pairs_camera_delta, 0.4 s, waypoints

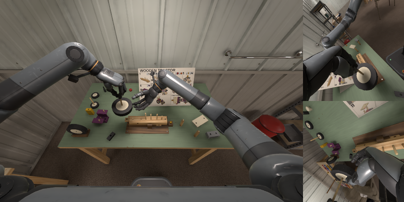R -97 3 620, -87 36 -33, -4 62 78, 50, tips 17 13 124, 27 80 125, 6 80 125, -16 80 121. L -160 -28 515, 0 65 76, -100 -1 0, 0, tips 17 -41 123, 24 -54 125, 6 -50 123, -14 -43 57. Base. Head 0 50. Camera 1527, 0 -64 -77

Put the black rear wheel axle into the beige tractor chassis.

R: position x=-35 y=+13 z=-12 rotation rx=+1.3 ry=-1.1 rz=+0.9 grip=-1 thumb thumb_x=+0 thumb_y=+0 thumb_z=+0 index index_x=+0 index_y=+0 index_z=+0 middle middle_x=+0 middle_y=+0 middle_z=+0 ring ring_x=+0 ring_y=+0 ring_z=+0 | L: position x=+0 y=+0 z=+0 thumb thumb_x=+1 thumb_y=-8 thumb_z=-2 index index_x=-1 index_y=+6 index_z=-2 middle middle_x=+0 middle_y=+1 middle_z=-1 ring ring_x=+0 ring_y=+1 ring_z=+0 | base forward=+0 left=+0 turn_left=+0.0
